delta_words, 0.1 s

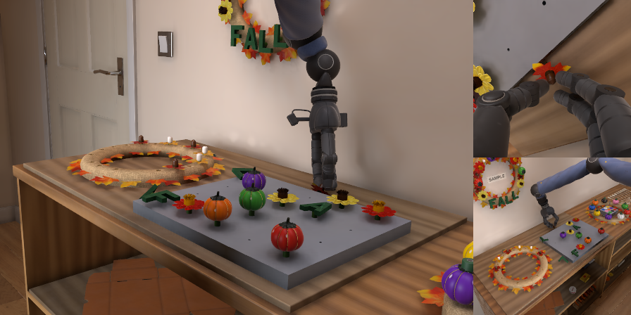R 211 320 1100, 4 95 -31, 5 31 95, 7, tips 0 -16 176, 15 14 178, -15 13 178. Camera 372, 1 24 97, 100 -3 0

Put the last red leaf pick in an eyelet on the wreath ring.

R right 1 up 7 away 1 close 7t500503499i500497499m500497499
